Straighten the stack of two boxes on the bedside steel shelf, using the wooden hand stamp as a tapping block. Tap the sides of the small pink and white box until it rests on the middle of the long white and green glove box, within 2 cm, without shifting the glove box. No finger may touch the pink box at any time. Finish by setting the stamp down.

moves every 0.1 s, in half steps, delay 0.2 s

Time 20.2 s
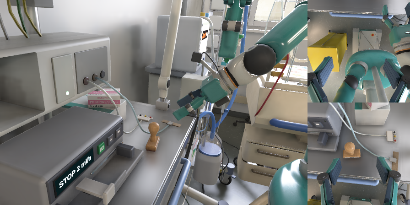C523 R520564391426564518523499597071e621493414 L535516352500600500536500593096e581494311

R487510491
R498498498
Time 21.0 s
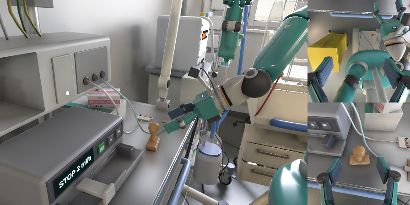C523 R515569387419556516519500598071e613496410 L535516352500600500536500593096e581494311

hold
R498500500500500500497
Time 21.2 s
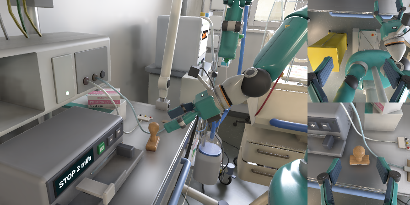C523 R515569387419556516519500598071e613496410 L535516352500600500536500593096e581494311

R484508503500502500500
R468520506500504500500
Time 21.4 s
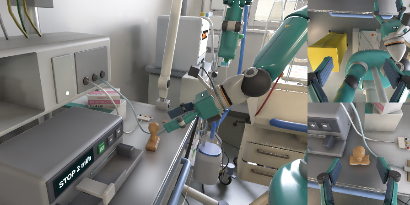C523 R515569387419556516519500598071e613496410 L535516352500600500536500593096e581494311

R458526506500506502500
R458526508500508502500
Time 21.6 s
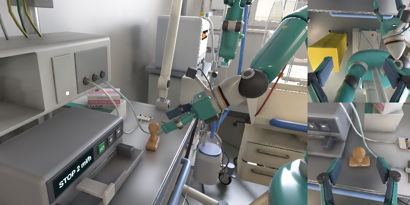C523 R513571388419556517520500598071e611497410 L535516352500600500536500593096e581494311

R464522508500506500478
R474516505
